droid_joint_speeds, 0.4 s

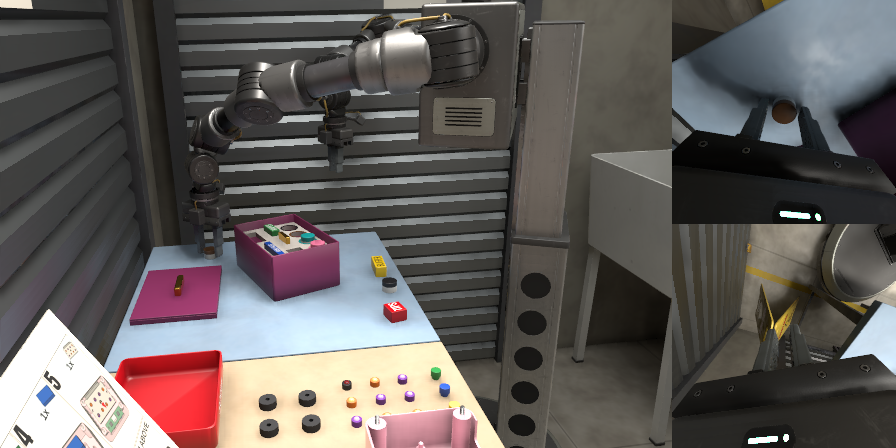R joints 94 40 -113 114 -70 -5 -75, 461 -280 132, 0 0 -100, -84 54 0, 19. L joints 81 0 -129 41 -56 22 -139, 645 157 22, 0 0 -100, -99 15 0, 43. Torso joints 802. Base. Camera -83 1327 553, 30 -89 -33, -95 -32 -2

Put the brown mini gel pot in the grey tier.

[0.00, 0.00, 0.00, 0.00, 0.00, 0.00, 0.00, 0.83, -0.01, -0.01, -0.01, -0.02, 0.01, 0.01, -0.01, 0.74, 0.000, 0.000, 0.000, 0.000]
